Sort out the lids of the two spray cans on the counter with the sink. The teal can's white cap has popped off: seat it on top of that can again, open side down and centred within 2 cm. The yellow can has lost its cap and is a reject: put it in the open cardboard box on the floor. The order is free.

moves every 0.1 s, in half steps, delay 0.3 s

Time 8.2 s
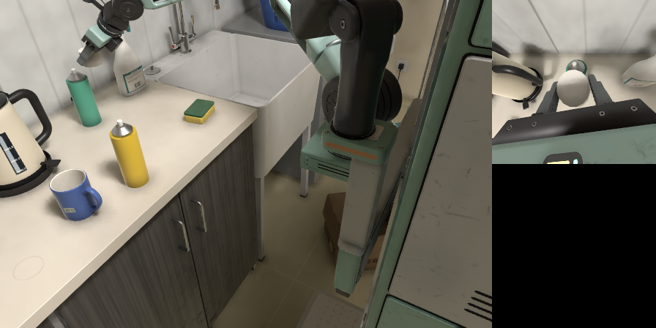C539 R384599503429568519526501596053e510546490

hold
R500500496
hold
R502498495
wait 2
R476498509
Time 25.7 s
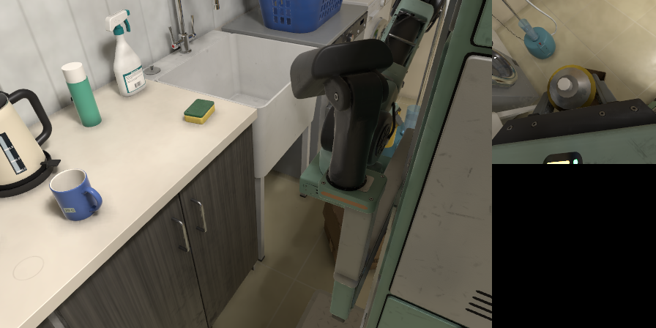C539 R627690548557576532549500413062e601569490

R499540498e500544500
R499540498e500542500
R499536498e498540501
R499534498e497538499
R499538498e500542500
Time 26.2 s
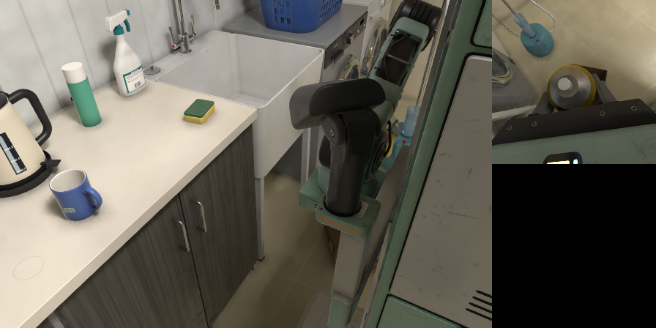C539 R627703547557576532549500413062e601581490

R499536498e500540500
R499536498e500538500
R499536498e500538500
R499534498e499536498
R499536498e499540498
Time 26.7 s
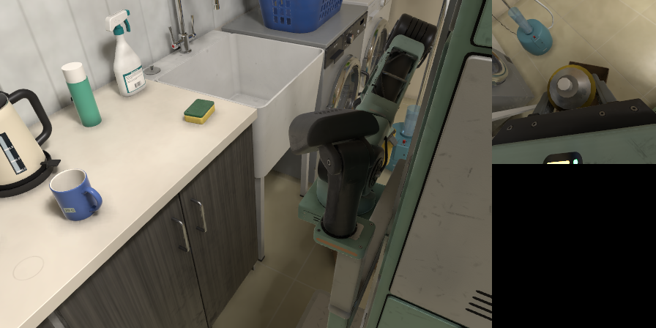C539 R627713547557576532549500413062e601592490

R499538498e499542498
R499542498e500544500
R499538498e498542501
R499538498e498542501
R499538498e500542500
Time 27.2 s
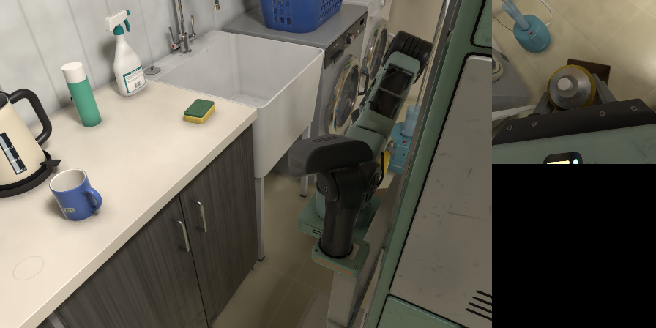C539 R627724547557576532549500413062e601603490

R499538498e500542500
R499538498e500540500
R499534498e499538498
R499536498e499540498
R501542497e500544500
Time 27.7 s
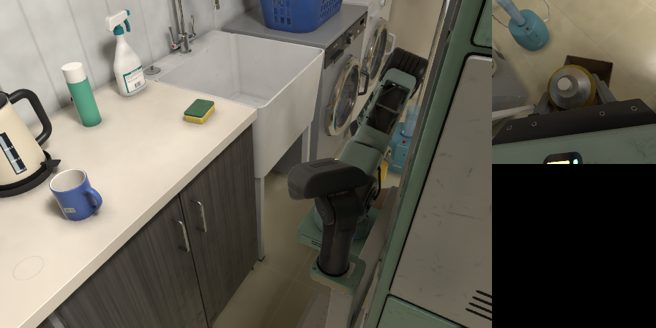C539 R627736547557576532549500413062e601614490

R502540499e498542501
R500540500e498542501
R497536499e499540498
R499538498e499542498
R499540498e500544500
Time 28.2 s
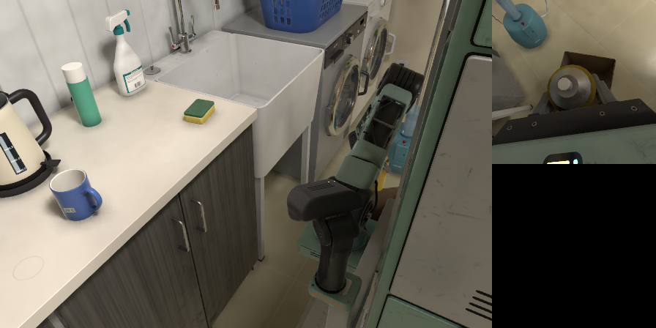C539 R627747547557576532549500413062e601625490

R499538498e500542500
R499540498e500542500
R500538500e500542500
R500538500e500542500
R499532498e499536498
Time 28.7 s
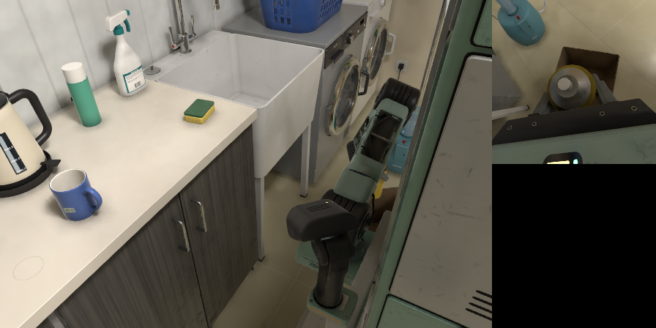C539 R627757547557576532549500413062e601636490

R501528497e498532496
R499520498e496526495
R499514498e498518496
R499506498
R500500500
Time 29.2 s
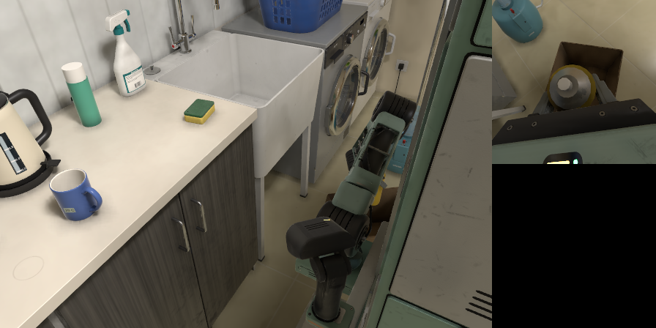C539 R627767547557576532549500413062e601646490

hold
hold
hold
R508524503
R518554510
R527582516
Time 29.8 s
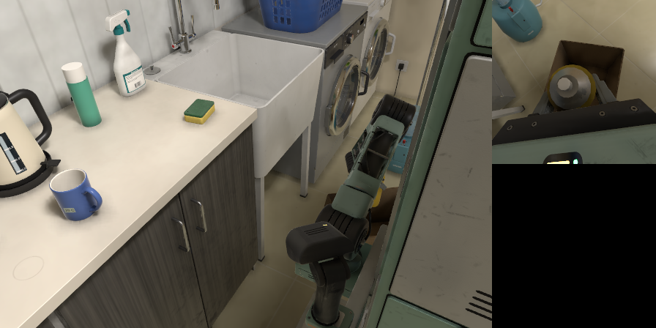C539 R627769547557576532549500413062e601649490

R531592519e527594525
R533600518e528604522
R533602520e522604519
R534602522
R533602520
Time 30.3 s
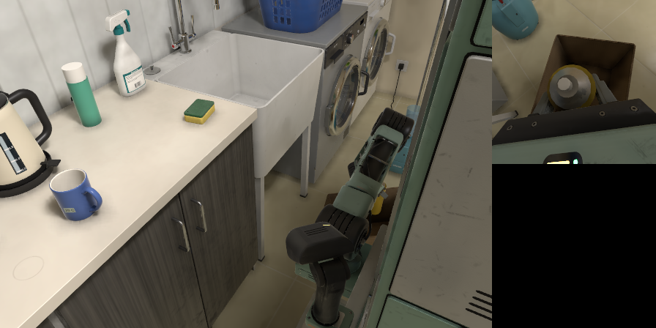C539 R633788551557576531549499413062e605664495

R533600520
R533602520
R527600516e497618499
R519596513e492614493
R511590506e485606491
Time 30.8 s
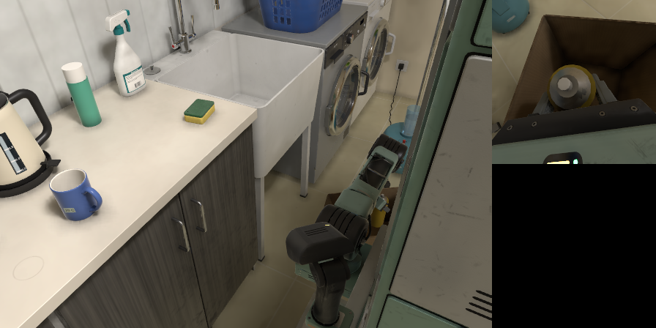C539 R642815557557576531549499413062e607691499

R502580504e479596492
R500560500
R498538501
R498524501
R497522499
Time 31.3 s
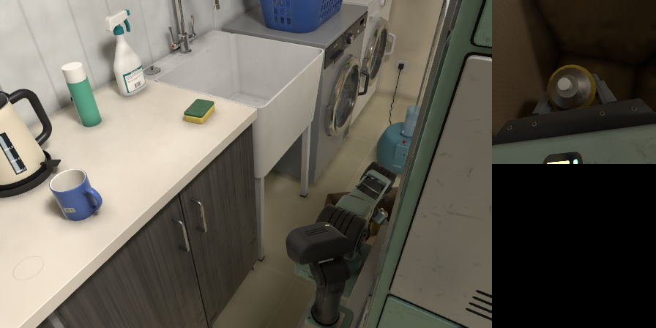C539 R646838559557576531549499413062e604719498

R500518500
R500514500
hold
hold
R500496500
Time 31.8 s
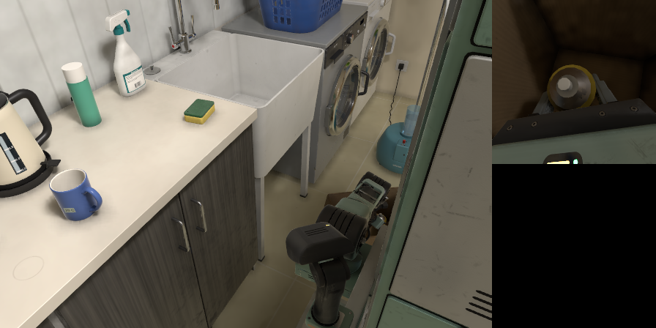C539 R645846559557576532549499413062e601729496

hold
hold
hold
R500498500500500500526
hold
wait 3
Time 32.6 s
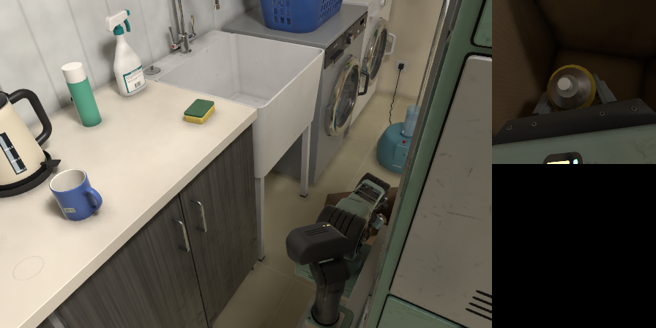C539 R646847559557576532549500413062e600730496

hold
hold
R499480498
R497458497
R496434495
R493420494e526410512
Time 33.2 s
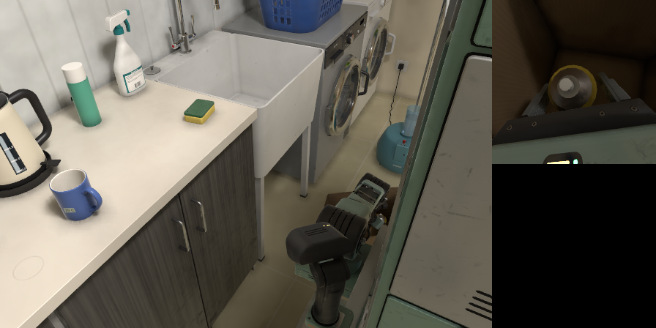C539 R645847559557576532549499413088e600731496

R494410496e526404508
R492412497e520408504
R491410495
R488410492500502500500
R485406491
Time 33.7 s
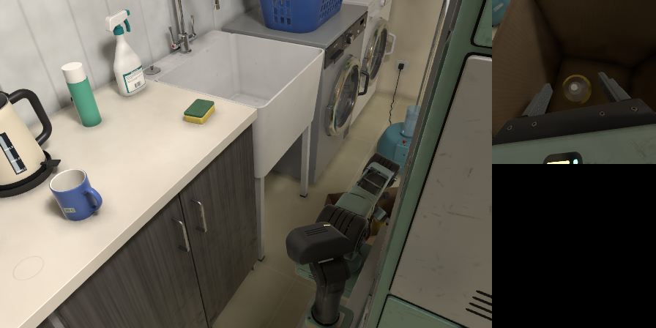C539 R644828558557576532549500413088e605711499

R482406490e505408491
R485414491
R485432491
R491458495
R497482497
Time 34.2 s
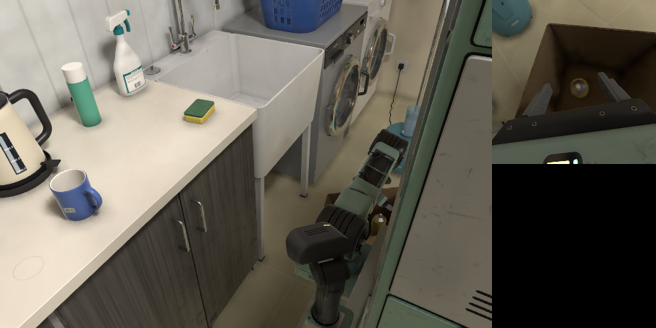C539 R641807557557576532549500413088e607686499

hold
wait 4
R501498502
hold
hold
hold
